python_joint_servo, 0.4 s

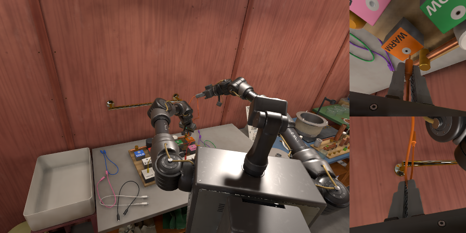R joints 108 -11 -102 36 -33 27 100, 740 180 404, 39 75 -54, -89 45 -1, 3. L joints 98 21 -121 66 -43 6 118, 742 205 105, 40 -19 -90, 41 91 0, 11. Torso joints 718. Camera -417 213 922, 86 8 -51, 13 -99 7
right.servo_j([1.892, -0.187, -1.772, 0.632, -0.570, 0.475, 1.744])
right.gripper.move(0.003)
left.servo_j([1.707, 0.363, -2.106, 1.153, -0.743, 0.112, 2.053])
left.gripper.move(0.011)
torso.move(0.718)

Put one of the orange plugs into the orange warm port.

right.servo_j([1.892, -0.183, -1.769, 0.639, -0.572, 0.472, 1.743])
right.gripper.move(0.000)
left.servo_j([1.705, 0.364, -2.105, 1.156, -0.740, 0.108, 2.054])
left.gripper.move(0.000)
